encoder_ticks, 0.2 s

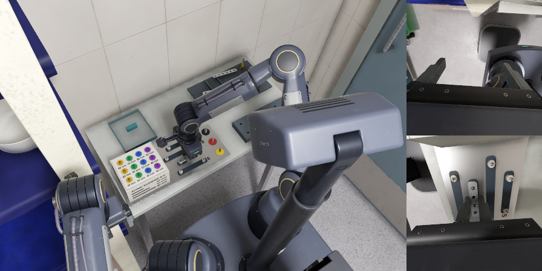R joints 7 54 49 109 -63 66 -12, 391 -21 894, 0 0 -100, 100 0 0, 15. L joints -34 -36 -17 120 -29 101 16, 191 312 1123, 0 0 -100, 0 -100 0, 110. Torso joints 516. Base. Camera -126 276 1944, 45 -31 -84, -52 -85 4
2124,2657,2607,3286,1332,2797,1909,15,1667,1643,1859,3408,1719,3198,2234,110,516,0,0,2048

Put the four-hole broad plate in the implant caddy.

2123,2664,2599,3289,1323,2788,1913,0,1667,1643,1859,3408,1719,3198,2234,110,516,0,0,2048
